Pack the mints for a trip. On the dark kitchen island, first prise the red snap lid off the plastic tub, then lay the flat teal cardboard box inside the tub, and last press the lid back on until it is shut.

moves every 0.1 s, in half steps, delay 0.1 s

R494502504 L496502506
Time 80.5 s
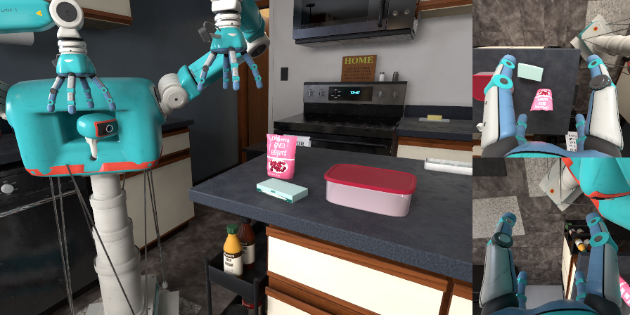C516 R402513437499600499598501519126t500427623i572500623m500572623r428500623e332470416 L499502430503600499402502481126t500573623i573500623m500427623r427500623e511466505

L496502506
L502512504500502500500
R498502504 L518536503500504500500e506514468
L534562504500506502500
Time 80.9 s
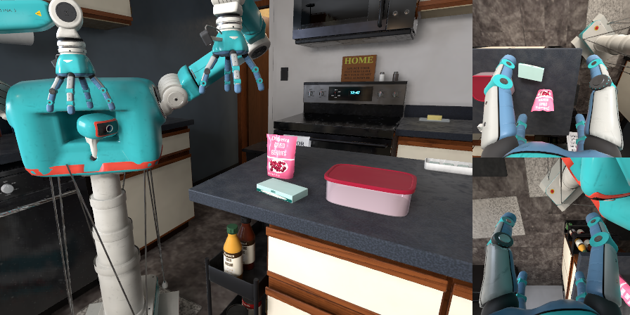C516 R402513437499600500598501519126t500427623i572500623m500572623r428500623e332471416 L502508430502600499402502483126t500573623i573500623m500427623r427500623e512469505

L548584504500510502500
L554592503500512500500
L554594503502512500500
L554594505500510502500e510522466
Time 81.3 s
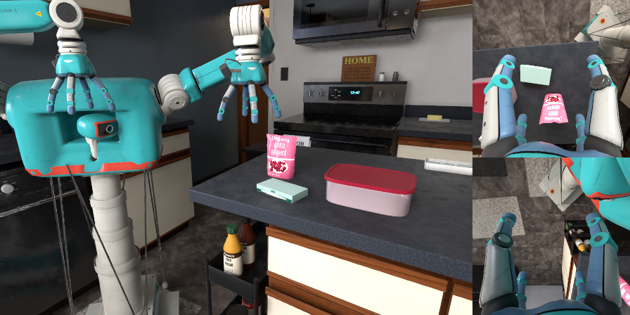C516 R402513437499600500598501519126t500427623i572500623m500572623r428500623e332471416 L513526430502600500400502491126t500573623i573500623m500427623r427500623e517478508

L554594505500510502500
L556596505500510502500
L554592503500512500500
L550586505500510500500
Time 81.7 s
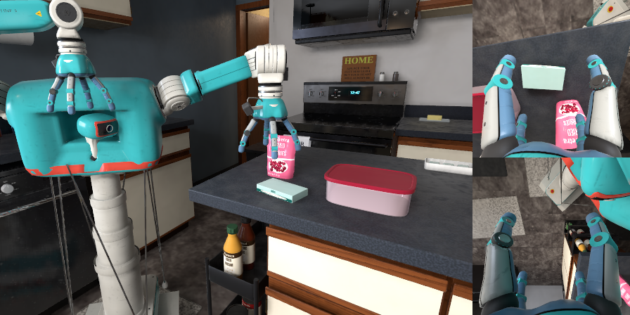C516 R402513437499600500598501519126t500427623i572500623m500572623r428500623e332470416 L527549430500600500400500500126t500573623i573500623m500427623r427500623e519483508

L536564504500508500500
L518536505
L506516506
L500504508500500500500
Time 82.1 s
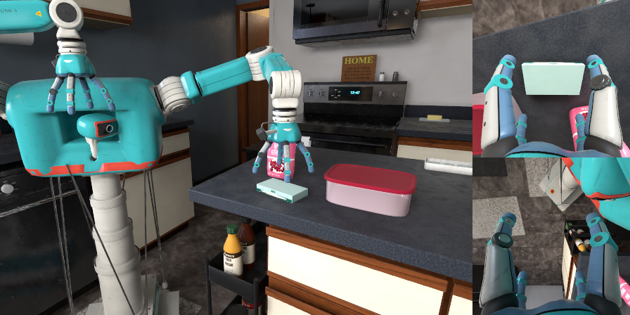C516 R402513437499600500598501519126t500427623i572500623m500572623r428500623e332470416 L532557430500600500400500503126t500573623i573500623m500427623r427500623e520485506

hold
hold
hold
hold
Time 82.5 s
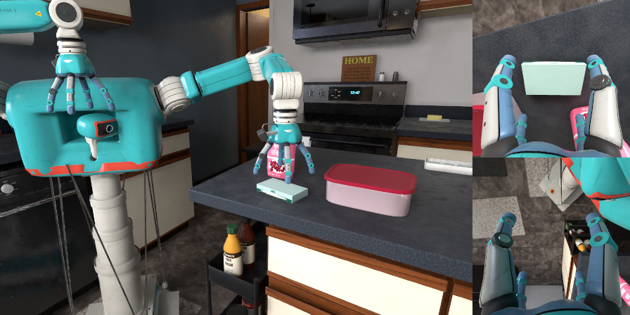C516 R402513437499600500598501519126t500427623i572500623m500572623r428500623e332470416 L532557430500600500400500503126t500573623i573500623m500427623r427500623e520485506

hold
L491496510
hold
hold
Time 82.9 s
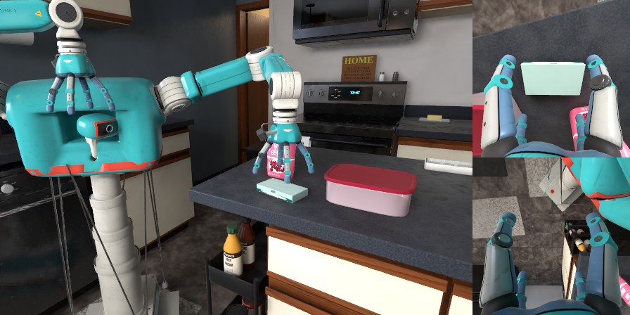C516 R402513437499600500598501519126t500427623i572500623m500572623r428500623e332470416 L532557430500600500400500503126t500573623i573500623m500427623r427500623e520485506

hold
L496504508
L494510508
L491520510
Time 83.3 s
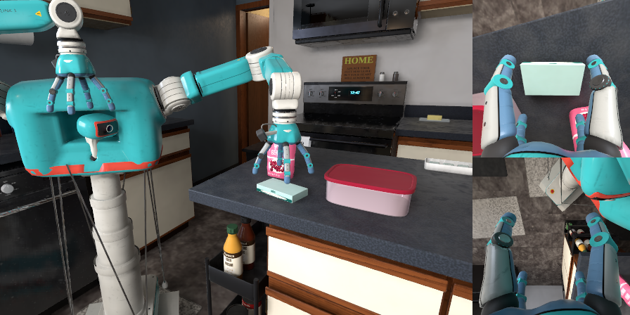C516 R402513437499600500598501519126t500427623i572500623m500572623r428500623e332470416 L531558430500600500400500503126t500573623i573500623m500427623r427500623e520485506

L491530512
L493526512
L493514510
hold
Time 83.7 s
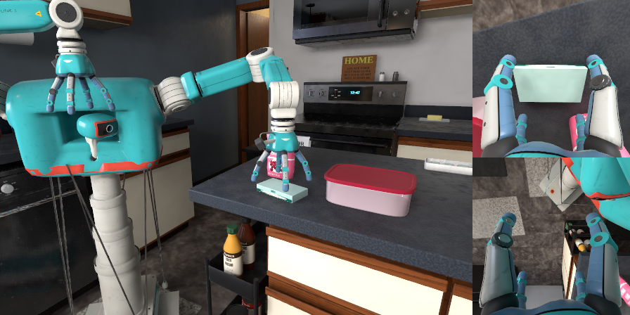C516 R402513437499600500598501519126t500427623i572500623m500572623r428500623e332471416 L531563431500600500400500503126t500573623i573500623m500427623r427500623e520486506

L496498508500502500500
hold
hold
L494510502
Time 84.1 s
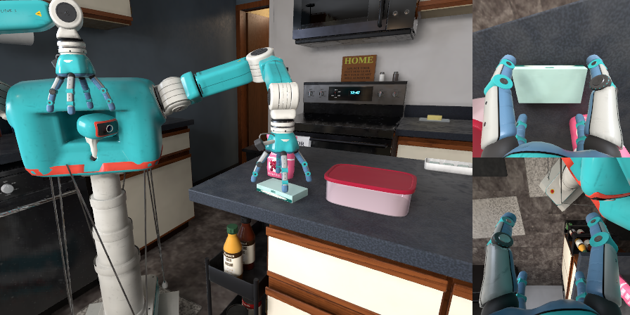C516 R402513437499600500598501519126t500427623i572500623m500572623r428500623e332470416 L531563431500600500400500504126t500573623i573500623m500427623r427500623e520486506

L492520500t500499500i499500500m500501500r501500500
L494524502t500495502i493500503m500507503r507500503
L496520506t500499500i499500500m500501500r501500500
L496510506t500495501i493500502m500507502r507500502
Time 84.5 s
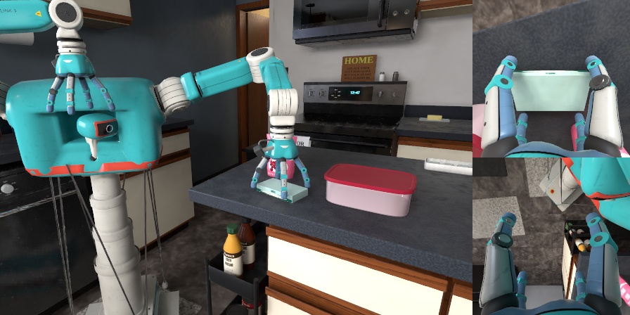C516 R402513437499600500598501519126t500427623i572500623m500572623r428500623e332471416 L530568430500600500400500504126t500570624i569500624m500431624r431500624e520486504

L496502508t500491502i487500503m500513503r513500503
Lt500502499i502500499m500498499r498500499
Lt500501499i503500498m500497498r497500498
Lt500500498i503500497m500497497r497500497
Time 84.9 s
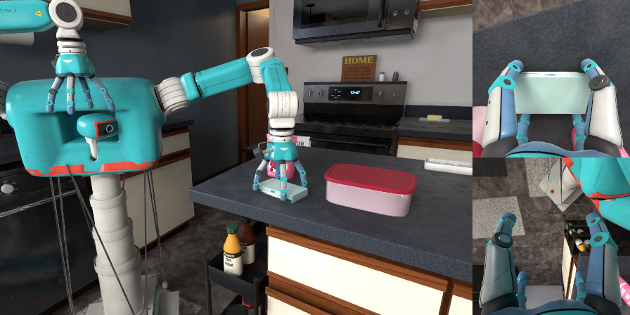C516 R402513437499600500598501519126t500427623i572500623m500572623r428500623e332470416 L530568430500600500400500504121t500568624i566500625m500434625r434500625e520486504

hold
Lt500495499i498500499m500502499r502500499
Lt500494500i496500500m500504500r504500500
Li496500500m500504500r504500500
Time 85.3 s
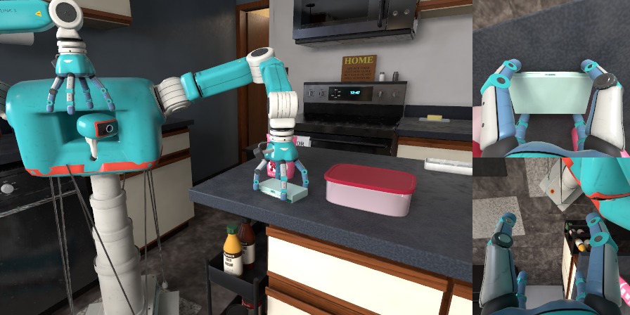C516 R402513437499600500598501519126t500427623i572500623m500572623r428500623e332470416 L530568430500600500400500504111t500561623i563500623m500437623r437500623e520486504

Li496500500m500504500r504500500
Li496500500m500504500r504500500
Lt500499500i496500500m500504500r504500500
Lt500498500i496500500m500504500r504500500
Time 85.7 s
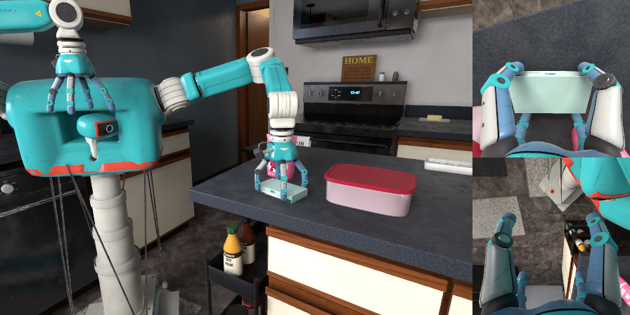C516 R402513437499600500598501519126t500427623i572500623m500572623r428500623e332470416 L530568430500600500400500504105t500559623i559500623m500441623r441500623e520486504

Lt500497500i496500500m500505500r505500500
Lt500497500i495500500m500505500r505500500
Lt500499500
Lt500491501i485500501m500515501r515500501
